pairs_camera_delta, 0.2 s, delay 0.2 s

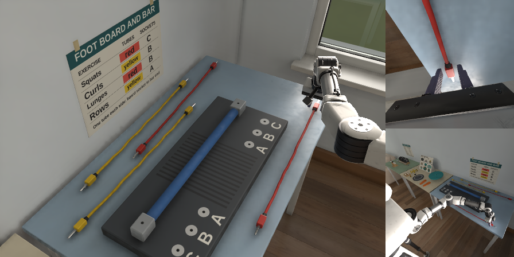R 460 -86 1322, 16 50 85, -87 -34 36, 36. Base. Camera 855, 0 -73 -68

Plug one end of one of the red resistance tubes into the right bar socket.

position x=+0 y=+0 z=+0 grip=-36
